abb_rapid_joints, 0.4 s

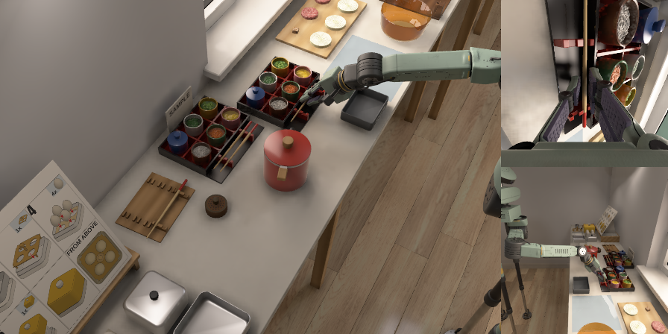R joints 79 96 -100 105 -108 43 -56, 822 -223 35, 64 2 -77, 77 3 64, 13. Torso joints 602. Base. Camera 335 884 1247, 32 -52 -79, -84 -54 1
MoveAbsJ [79.0,95.8,-99.9,104.6,-108.1,43.2,-56.3], vmax, fine, tool0;
g_MoveTo 13.0;
Set_torso [601.9];
Set_base [0.0,0.0,0.0];

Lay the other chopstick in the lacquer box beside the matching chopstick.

MoveAbsJ [80.6,97.5,-98.3,106.6,-106.2,44.2,-56.4], vmax, fine, tool0;
Set_base [0.1,0.0,0.0];
